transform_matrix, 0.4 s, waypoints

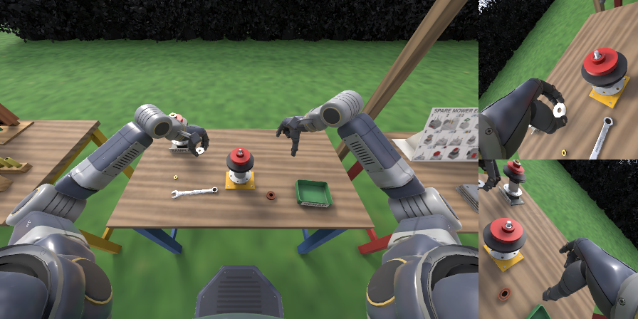R 539 -172 1055, -1 5 -100, 93 36 1, 63, tips 15 -7 124, 15 100 125, 6 43 74, -10 41 64, -22 40 58. L 541 154 1015, 0 0 -100, -89 46 0, 27, tips 14 -24 124, 24 -64 125, 6 -68 125, -10 -43 56, -22 -42 51. Base. Head 0 50. Camera 111 0 1473, 64 0 -77, 0 -100 0
right matrix: -0.364 0.931 -0.014 0.539 0.930 0.364 0.051 -0.172 0.053 0.005 -0.999 1.055; gripper: 0.063; thumb: 0.015 -0.007 0.124; index: 0.015 0.100 0.125; middle: 0.006 0.043 0.074; ring: -0.010 0.041 0.064; little: -0.022 0.040 0.058
left matrix: -0.457 -0.890 0.004 0.541 -0.889 0.457 0.003 0.154 -0.005 -0.002 -1.000 1.015; gripper: 0.027; thumb: 0.014 -0.024 0.124; index: 0.024 -0.064 0.125; middle: 0.006 -0.068 0.125; ring: -0.010 -0.043 0.056; little: -0.022 -0.042 0.051
base: 0.000 0.000 0.000
head: 0.002 0.874

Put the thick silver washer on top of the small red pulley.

right matrix: -0.341 0.940 -0.001 0.525 0.940 0.341 0.003 -0.209 0.003 0.000 -1.000 1.066; ring: -0.010 0.040 0.066; little: -0.021 0.040 0.059
left matrix: -0.431 -0.902 0.002 0.537 -0.902 0.431 -0.001 0.072 0.000 -0.002 -1.000 1.047; gripper: 0.012; thumb: 0.016 -0.046 0.118; index: 0.023 -0.055 0.122; middle: 0.006 -0.055 0.120; little: -0.021 -0.041 0.051
